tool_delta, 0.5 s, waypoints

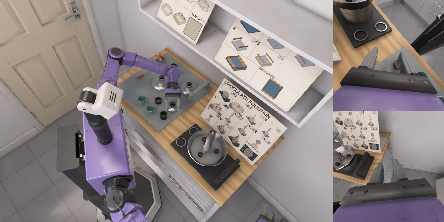R 430 1070 185, 40 53 75, 89 0 -46, 31. L 38 1214 777, 1 63 -78, -100 1 0, 59. Base. Camera 1325, 0 85 53, 100 0 0

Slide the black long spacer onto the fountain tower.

R500500500 L443555498495501503500 B500500500
